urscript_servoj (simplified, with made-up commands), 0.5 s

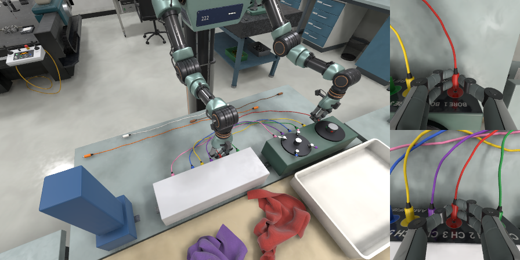R joints 31 -4 64 -3 -94 -93, 581 -202 910, 0 1 -100, -9 100 1, 6, tips 0 -13 145, 12 10 146, -12 10 146. L joints 34 13 56 10 -91 -100, 588 352 909, 0 0 -100, 4 100 0, 7, tips 0 13 145, 12 -11 146, -12 -11 146. Torso joints 861. Base. Camera 932 -445 1571, -61 23 -76, 38 92 -3
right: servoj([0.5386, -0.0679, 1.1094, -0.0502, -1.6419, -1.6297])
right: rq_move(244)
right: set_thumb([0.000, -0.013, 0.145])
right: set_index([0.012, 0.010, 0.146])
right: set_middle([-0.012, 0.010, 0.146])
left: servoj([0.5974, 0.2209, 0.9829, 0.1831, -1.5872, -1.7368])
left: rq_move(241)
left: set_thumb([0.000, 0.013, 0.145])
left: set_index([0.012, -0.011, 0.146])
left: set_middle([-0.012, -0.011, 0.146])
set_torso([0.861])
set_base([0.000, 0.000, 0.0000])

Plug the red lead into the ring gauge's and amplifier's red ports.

right: servoj([0.6088, -0.0628, 0.9920, -0.0435, -1.5964, -1.6259])
right: rq_move(255)
right: set_thumb([0.000, 0.009, 0.134])
right: set_index([0.012, -0.008, 0.137])
right: set_middle([-0.012, -0.007, 0.138])
left: servoj([0.6596, 0.2108, 0.8803, 0.1664, -1.5488, -1.7488])
left: rq_move(255)
left: set_thumb([0.000, -0.006, 0.135])
left: set_index([0.012, 0.006, 0.139])
left: set_middle([-0.012, 0.004, 0.139])
set_base([0.000, 0.000, 0.0002])
